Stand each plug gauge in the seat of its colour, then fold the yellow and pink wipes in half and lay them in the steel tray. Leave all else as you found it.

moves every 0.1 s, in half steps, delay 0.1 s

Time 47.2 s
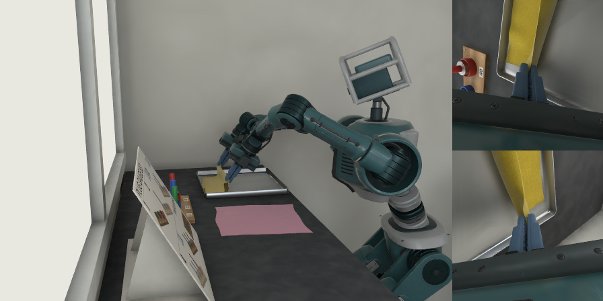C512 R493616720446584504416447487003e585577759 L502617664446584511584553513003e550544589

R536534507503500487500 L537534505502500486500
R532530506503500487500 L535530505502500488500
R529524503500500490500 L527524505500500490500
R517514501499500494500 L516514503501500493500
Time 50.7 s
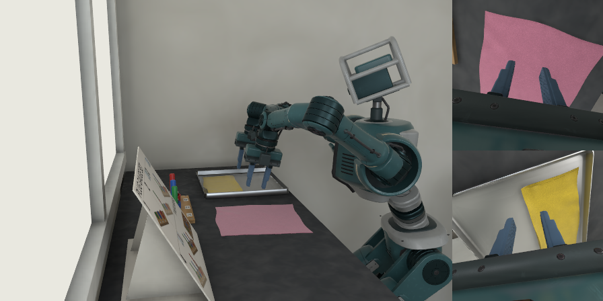C512 R517607666481598501402481489040e558565733 L523607611480598508598519511040e561541537

R515486391497500485500 L511488390494500485500
R517486389496500486500 L511488390496500483500
R515486391494500485500 L511488390496502483500
R512488404496500486500 L508488403496502486500e544520456
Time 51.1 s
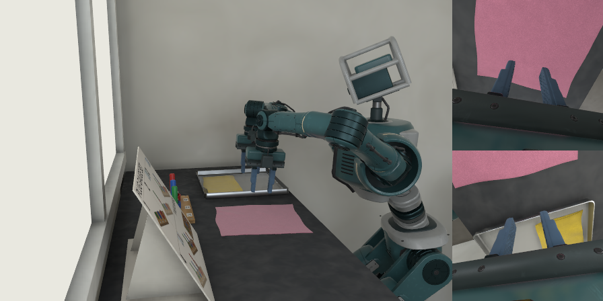C512 R520604642493600499401493490040e548561713 L526604587491599506599508510040e572548520

R510490428498500490500 L506492427496500489500
R507494457497500495500 L506494455
R501498483 L501498480
R500500497
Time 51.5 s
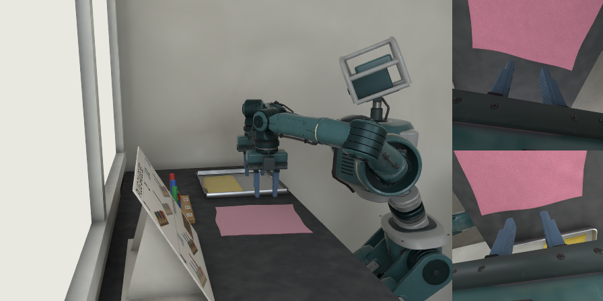C512 R522601625501600497400500490040e545561697 L528602570499600504600501509040e579552513

hold
hold
R499522504 L500522500
R498548506 L502546501
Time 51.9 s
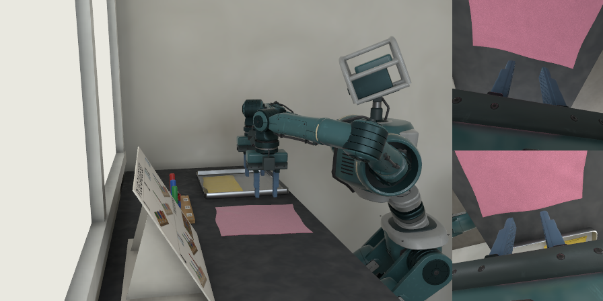C512 R522601625501600496400500490040e545561697 L527602570499600504600501509040e579552513

R498572509 L502570501500498497500
R500584510 L500582503
R499578507 L500576503
R499564504 L502562501e493514499
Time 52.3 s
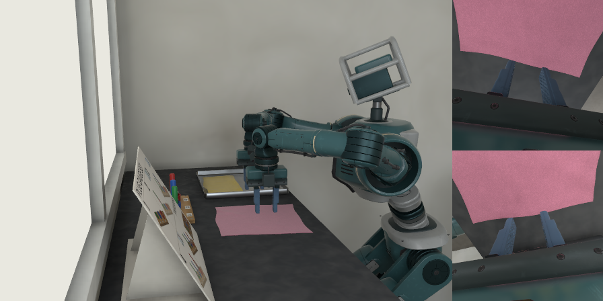C512 R522618627501600496401500490040e543570701 L528618570501600503599499510040e577558512

R500548503500500503500 L503544500
R502534501 L502532501
R500524500 L500524500
R500518500 L498518499
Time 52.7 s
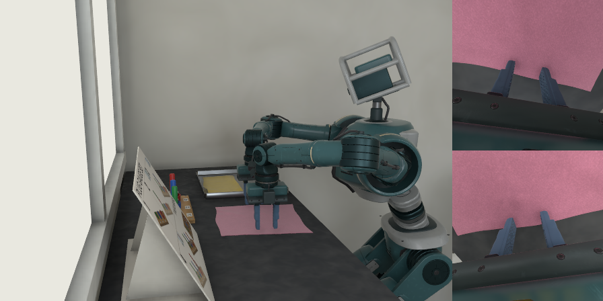C512 R522627627499600497401499490040e543573702 L528626570500600503599499510040e576560512

R500510500 L500510500
R500506500
hold
hold
R500506500501500498490 L500508500500500500490
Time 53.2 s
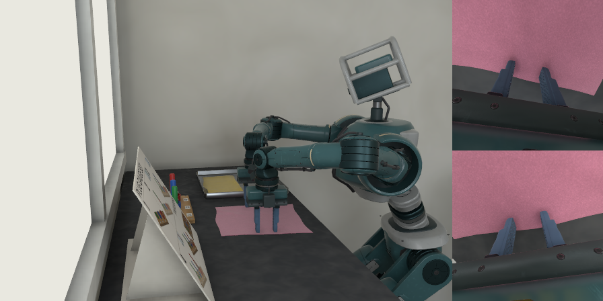C512 R522629627499600496401499490040e542574702 L528628570500600503599500510040e576560512

R500506500501500498490 L500508500500500500490
R500506500500500500490 L500508500501500498490
R497506500500500500490 L498508499501500498490
R497506500500500500490 L500508500500500500490
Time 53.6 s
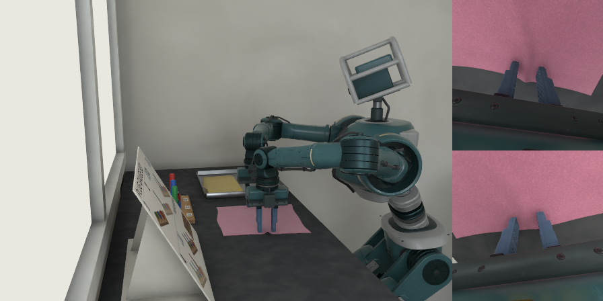C512 R522629627500600497401499490030e542574701 L528628571500600503599500510025e575560512

R497506500500500500490 L501508498500500500490
R499506502500500500490 L501508498500500497492
R499506502500500500494 L501508498500500497494
R499506502500500500494
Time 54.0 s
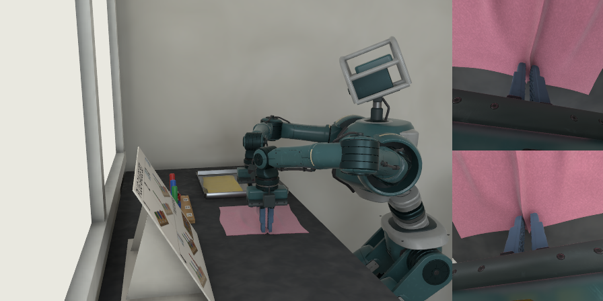C512 R522629627500600497401499490011e542574701 L528628571499600503599500510008e575560512

R497506500
hold
hold
hold
R497506500
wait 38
R497484500 L501486498
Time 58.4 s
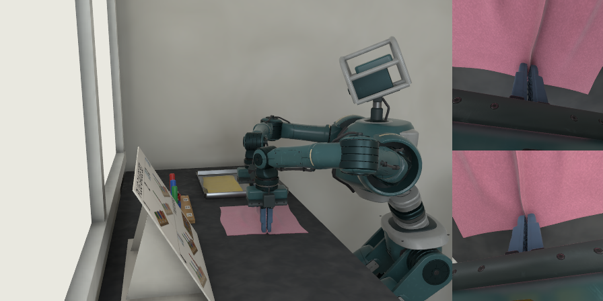C512 R522629627500600497401499490003e542574702 L528628571499600503599500510004e575560512

R497460497 L500460500
R500432497 L499432502500500500495
R501414498 L500414503e511468506
R500408500 L499408502e512462507
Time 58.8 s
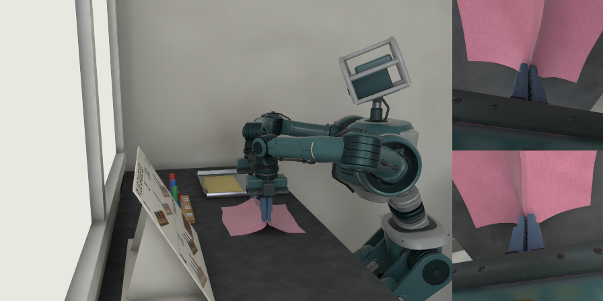C512 R522618627500600497401499490003e543570701 L528617571500600503599500510002e577558512

R500406500 L499406502
R503410500 L500410500
R503418500 L500418500
R500438500 L500438500
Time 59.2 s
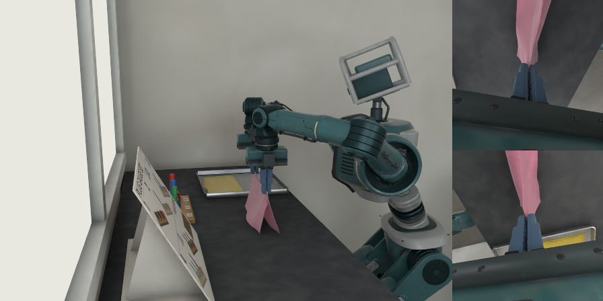C512 R522598627500600496401499490003e545560699 L528597571500600503599500510002e579551514

R498458499 L498458499
R498478499 L498478499
hold
hold
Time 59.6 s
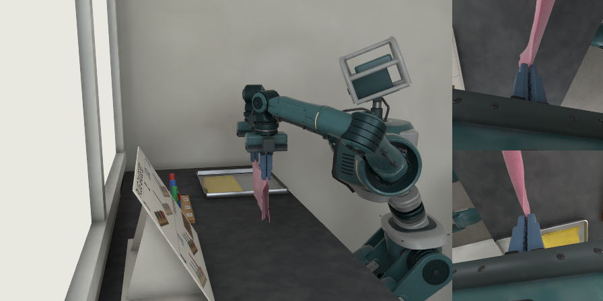C512 R522590627500600496401499490003e546555697 L528589571500600503599499510002e579548515

hold
hold
hold
R500502503
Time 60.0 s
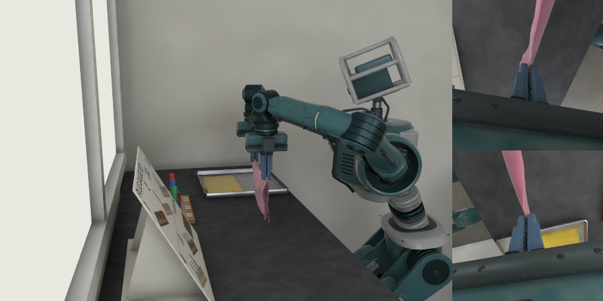C512 R522590627500600496401499490003e546555697 L528589571500600503599499510002e579548515

hold
hold
hold
hold
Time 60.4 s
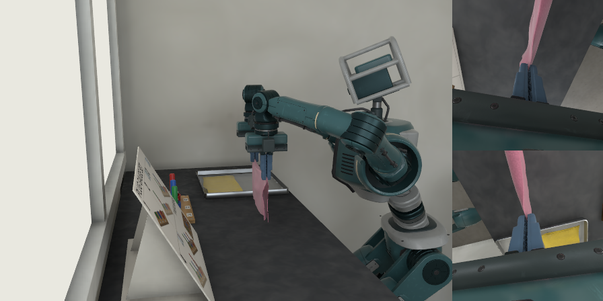C512 R522590627500600496400499490003e546555697 L528589571500600503599499510002e579548515

R496502520 L496502523500500503500e497486510
R491502545500500503500e508498543 L493502546
R487502572499500507500 L490502572498498506500
R486502589499498507500 L487502591501498508500
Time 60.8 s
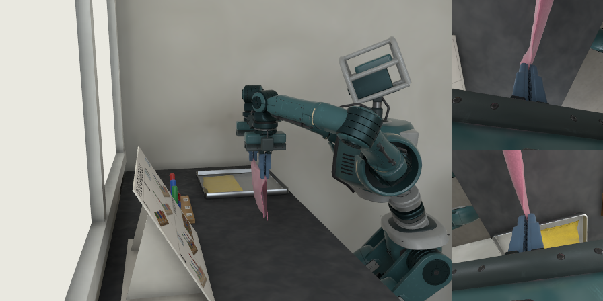C512 R521590634498600496401498490003e547555702 L526589577499600503599501510002e577545518

R484504601499498507500 L485504602501498508500
R480504606499498507500 L483504605500498510500e457468574
R480504608500498510500 L484504607500498510500e459468580
R481504607500498510500 L483502608500498510500e461472585
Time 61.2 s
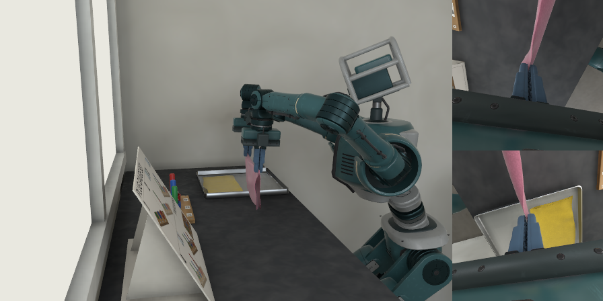C512 R517591656492600495401492488003e552558720 L523590600492600502599508512002e567539532

R481504604499498507500 L484504607501498508500e466478588
R481504607499500507500 L484504607501498508500
R480504608501500508500 L483504608500500510500
R481504607501498508500 L481502607500500510500
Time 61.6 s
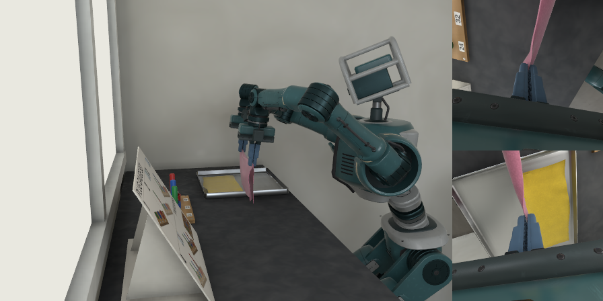C512 R513592680486599494402485488003e562563738 L520591624486599501598514513002e560534552

R481504607501498508500 L483504605500498510500
R481504607500498510500e554512548 L484504607500498510500
R481504607500498510500e549514541 L484504607500498510500
R483504605501500508500e544518534 L486504605500498510500
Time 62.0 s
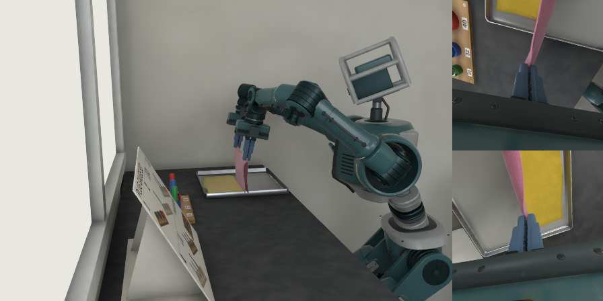C512 R508593706479597493404478486003e576568752 L516592650479598500597521514002e555534580

R490514590501500506500e543520530 L491514592501498508500
R502526572501500506500e542518527 L504526571501500506500
R517536542 L516536540501500506500
R528544516 L527544517
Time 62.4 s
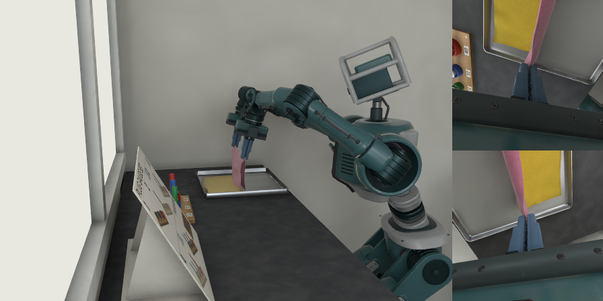C512 R508597721475597493404474486003e583571757 L516596666475597499596525515002e555538594

R537544505 L536546507
R542546506 L542546506
R543544507 L545546506e505496507
R545544506 L545544506e508496509
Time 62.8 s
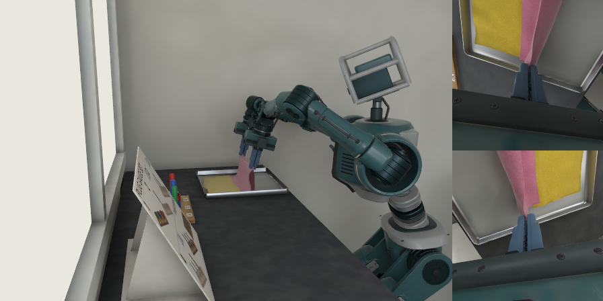C512 R516607723475597493405474486003e592576761 L524607667473596499595526515002e555538595

R546544507500500497500 L545542506500500497500e504502511
R543542507501500496500 L543542507501500496500e500506510
R540538505501500493500 L540540508502500491500e495510509
R537536505502500488500 L539536506502500488500
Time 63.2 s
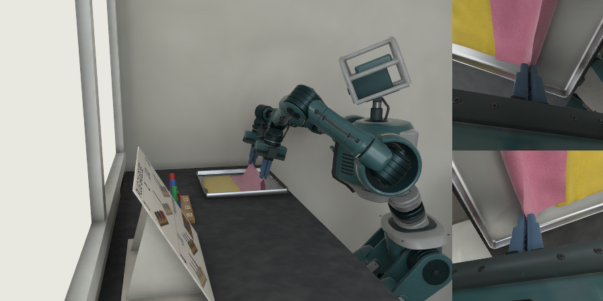C512 R526616725477597494404476486003e602579764 L534616669476597500596524515002e556538598

R536534507502500486500 L537534505502500486500
R535532505503500484500 L536532507503500484500
R532528506503500484500 L532528506504500485500
R526524503502500486500 L526524503502500488500
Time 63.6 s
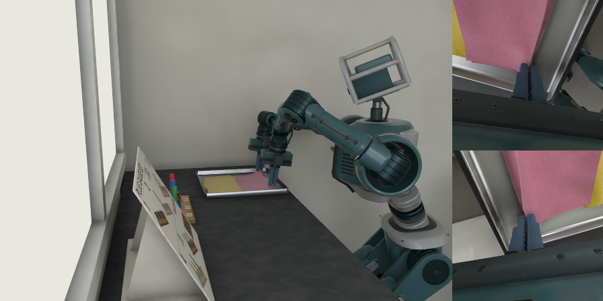C512 R534624726487599495402487485003e605580765 L542624670486599502598513516002e554542599

R517514501 L514514502501500493500
hold
R500500500
hold
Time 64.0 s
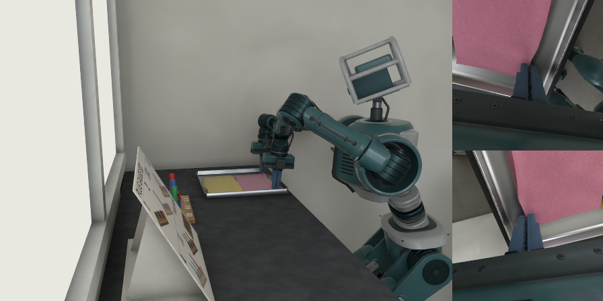C512 R537626726492600496401491485003e606581765 L545626671490600502598509516002e553544599

R500500500500500500519 L500500500500500500520
R500500500
hold
hold
hold
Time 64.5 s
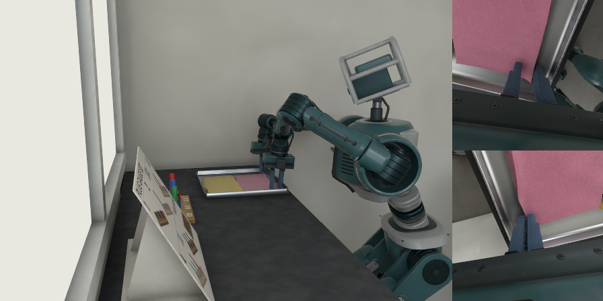C512 R537626726492600496401491485003e606581765 L545626671490600502598509516022e553544599

hold
hold
hold
R500496500 L500496500
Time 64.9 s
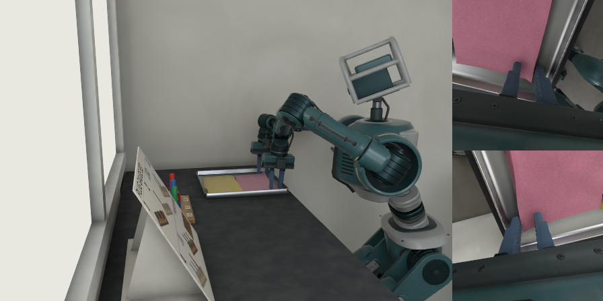C512 R537626726492600496401491485022e606581765 L545626671490600502598509516022e553544599

R502474501 L501476498
R506450502500500500518 L504450498500500500518
R509430502 L511430499
R514420502 L516418500
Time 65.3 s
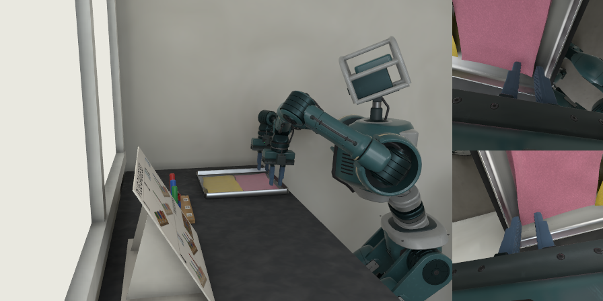C512 R537621726492600495401491485026e606580765 L545621670491600502598509516022e554542597

R526410500 L524410499500502500500
R534406497 L531406500
R531422497 L531422500500502500500
R521446499 L523444501
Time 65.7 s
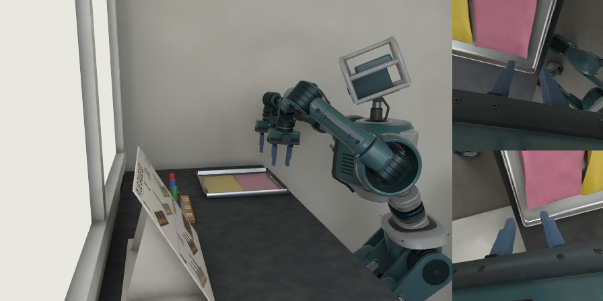C512 R542601726492600495402491485040e605577765 L550601670490599503598509515040e558534594

R511472499 L510472500
L503492500
R500500500 Le506496502
hold
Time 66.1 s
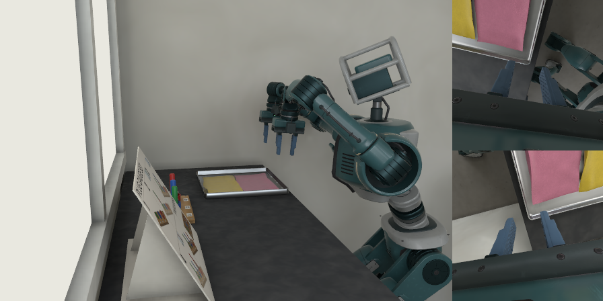C512 R545594726492600495401491485040e604576765 L553594670490600503599509514040e560531594

hold
hold
hold
hold
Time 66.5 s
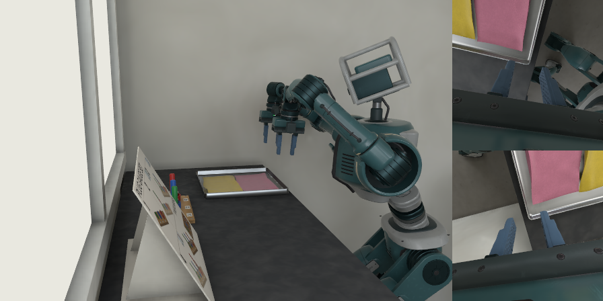C512 R545594726492600495401491485040e604576765 L553594670490600503599509514040e561531594

hold
hold
hold
hold
